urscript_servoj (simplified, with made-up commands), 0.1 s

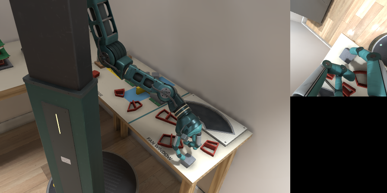R joints 101 13 67 -37 -21 -139, -60 -501 74, -17 -37 -91, 39 83 -41, 60, tips 0 30 107, 37 21 152, -37 21 153. Torso joints 783. Base. Camera -688 -501 759, 76 25 -60, 35 -93 6
servoj([1.7707, 0.2301, 1.1746, -0.6412, -0.3668, -2.4270])
rq_move(152)
set_thumb([0.000, 0.030, 0.107])
set_index([0.037, 0.021, 0.152])
set_middle([-0.037, 0.021, 0.153])
set_torso([0.783])
set_base([0.000, 0.000, 0.0000])

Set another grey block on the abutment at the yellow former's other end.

servoj([1.7725, 0.2577, 1.0508, -0.8159, -0.2917, -2.2439])
rq_move(151)
set_thumb([0.000, 0.030, 0.106])
set_base([0.000, 0.000, -0.0001])
